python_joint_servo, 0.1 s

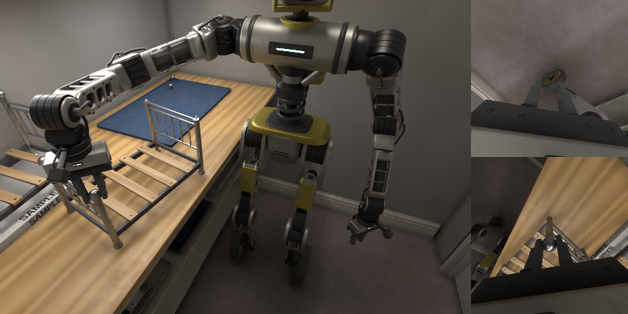R joints 75 37 -65 62 -108 98 154, 566 -302 995, 0 0 -100, 73 -69 0, 25. L joints -32 18 -2 64 -153 32 -146, 49 350 513, 0 0 -100, 71 -71 0, 30. Torso joints 471. Base. Camera 827 150 1430, -73 -31 -62, -39 92 0
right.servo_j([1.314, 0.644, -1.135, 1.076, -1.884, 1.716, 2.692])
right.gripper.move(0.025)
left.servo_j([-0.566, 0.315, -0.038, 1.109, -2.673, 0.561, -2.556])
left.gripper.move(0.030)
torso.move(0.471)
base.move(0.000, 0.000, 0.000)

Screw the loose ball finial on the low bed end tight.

right.servo_j([1.327, 0.650, -1.167, 1.086, -1.870, 1.700, 2.293])
right.gripper.move(0.036)
left.servo_j([-0.566, 0.315, -0.038, 1.110, -2.673, 0.561, -2.556])
